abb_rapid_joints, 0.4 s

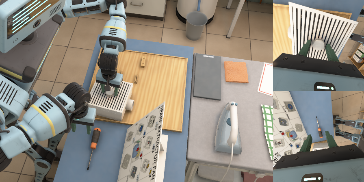R joints -20 125 63 121 118 -88 -33, 389 -258 291, 0 0 -100, -100 -5 0, 46. L joints 126 24 -110 114 -85 73 -7, 407 73 107, -1 1 -100, -100 7 1, 52. Torso joints 434. Base. Camera 686 -894 1434, -9 60 -80, 98 21 4
T_ROB_R: MoveAbsJ [-19.6,125.1,62.6,121.4,118.2,-88.4,-33.4], vmax, fine, tool0;
T_ROB_R: g_MoveTo 46.1;
T_ROB_L: MoveAbsJ [126.0,24.2,-109.8,114.4,-85.0,72.6,-6.5], vmax, fine, tool0;
T_ROB_L: g_MoveTo 51.6;
Set_torso [434.3];
Set_base [0.0,0.0,0.0];

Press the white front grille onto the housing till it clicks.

T_ROB_R: MoveAbsJ [-19.7,125.1,62.6,121.5,118.1,-88.3,-33.4], vmax, fine, tool0;
T_ROB_L: MoveAbsJ [128.8,25.3,-109.3,115.4,-82.0,73.5,-7.5], vmax, fine, tool0;
Set_base [0.2,-0.1,0.0];
